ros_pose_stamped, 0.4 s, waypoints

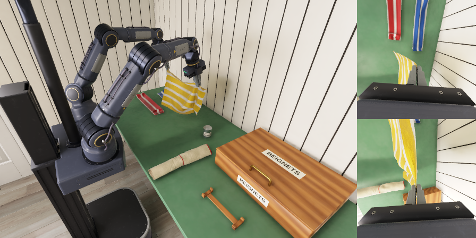R 625 -119 378, 31 0 -95, 95 0 31, 3. L 624 223 377, 31 0 -95, 95 1 31, 2. Base. Camera 14 -899 794, 44 71 -55, 85 -53 -1
right_pose: {position: {x: 0.6250, y: -0.1185, z: 0.3783}, orientation: {x: 0.697, y: 0.699, z: 0.112, w: 0.109}}
right_gripper: {position: 0.0026}
left_pose: {position: {x: 0.6239, y: 0.2229, z: 0.3774}, orientation: {x: 0.696, y: 0.701, z: 0.111, w: 0.111}}
left_gripper: {position: 0.0018}
base: {forward: 0.0000, left: 0.0000, turn_left: 0.000}

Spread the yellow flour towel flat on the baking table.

right_pose: {position: {x: 0.6249, y: -0.1186, z: 0.3784}, orientation: {x: 0.697, y: 0.699, z: 0.112, w: 0.110}}
right_gripper: {position: 0.0033}
left_pose: {position: {x: 0.6238, y: 0.2229, z: 0.3776}, orientation: {x: 0.696, y: 0.701, z: 0.111, w: 0.111}}
left_gripper: {position: 0.0023}
